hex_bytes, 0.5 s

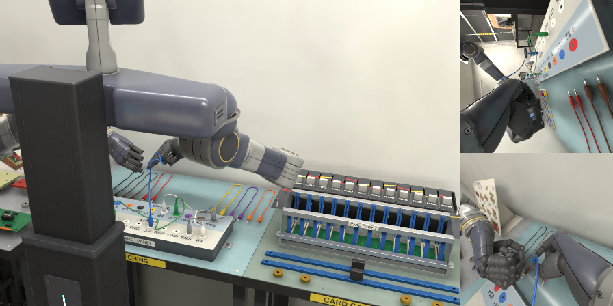R -242 659 1456, -75 63 -20, -13 16 98, 0, tips 12 39 124, 16 58 125, 6 45 63, -10 43 56, -22 42 51. L -269 670 1445, 74 61 27, -34 0 94, 6, tips 17 -32 106, 18 -62 108, 6 -44 74, -10 -41 65, -22 -40 59. Base. Camera 787, 0 39 92, 100 -1 0

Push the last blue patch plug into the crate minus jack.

800800800800800800FEC8008008008008008008008008008008008008008008007AF7FD66A800800800F10800800800800800800800800800800800800800800800800800800
